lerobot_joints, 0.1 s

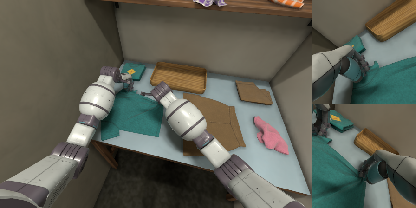R joints 39 11 -43 90 -2 -81 52, 711 15 820, 1 0 -100, 98 -17 1, 0, tips 22 68 145, 35 57 150, 6 63 152. L joints 39 17 -13 77 23 -65 -1, 814 256 820, 0 0 -100, -99 17 0, 0, tips 23 -57 149, 39 -65 153, 6 -67 152. Torso joints 554. Base. Camera 123 6 1528, 63 5 -78, 8 -100 0
{"right_j1.pos": 38.9, "right_j2.pos": 10.6, "right_j3.pos": -42.9, "right_j4.pos": 90.5, "right_j5.pos": -2.4, "right_j6.pos": -81.4, "right_j7.pos": 52.3, "right_grip.pos": 0, "right_thumb_x.pos": 21.6, "right_thumb_y.pos": 67.8, "right_thumb_z.pos": 145.3, "right_index_x.pos": 35.2, "right_index_y.pos": 57.3, "right_index_z.pos": 150.3, "right_middle_x.pos": 5.7, "right_middle_y.pos": 63.5, "right_middle_z.pos": 151.7, "left_j1.pos": 39.1, "left_j2.pos": 17.4, "left_j3.pos": -13.0, "left_j4.pos": 76.8, "left_j5.pos": 22.8, "left_j6.pos": -65.4, "left_j7.pos": -1.5, "left_grip.pos": 0, "left_thumb_x.pos": 23.2, "left_thumb_y.pos": -56.6, "left_thumb_z.pos": 149.2, "left_index_x.pos": 38.7, "left_index_y.pos": -65.1, "left_index_z.pos": 152.7, "left_middle_x.pos": 6.0, "left_middle_y.pos": -66.7, "left_middle_z.pos": 151.9, "t1.pos": 553.9, "forward.pos": 0.0, "left.pos": 0.0, "turn_left.pos": 0.0}

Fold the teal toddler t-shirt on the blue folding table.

{"right_j1.pos": 39.0, "right_j2.pos": 10.5, "right_j3.pos": -43.0, "right_j4.pos": 90.3, "right_j5.pos": -2.5, "right_j6.pos": -81.3, "right_j7.pos": 52.3, "right_grip.pos": 0, "right_thumb_x.pos": 25.7, "right_thumb_y.pos": 82.7, "right_thumb_z.pos": 138.0, "right_index_x.pos": 28.6, "right_index_y.pos": 47.0, "right_index_z.pos": 145.3, "right_middle_x.pos": 6.5, "right_middle_y.pos": 56.8, "right_middle_z.pos": 148.7, "left_j1.pos": 39.3, "left_j2.pos": 17.4, "left_j3.pos": -13.1, "left_j4.pos": 76.7, "left_j5.pos": 22.8, "left_j6.pos": -65.4, "left_j7.pos": -1.5, "left_grip.pos": 0, "left_thumb_x.pos": 26.2, "left_thumb_y.pos": -81.5, "left_thumb_z.pos": 137.2, "left_index_x.pos": 28.9, "left_index_y.pos": -49.0, "left_index_z.pos": 144.9, "left_middle_x.pos": 6.3, "left_middle_y.pos": -59.3, "left_middle_z.pos": 148.9, "t1.pos": 553.6, "forward.pos": -0.1, "left.pos": 0.0, "turn_left.pos": 0.0}
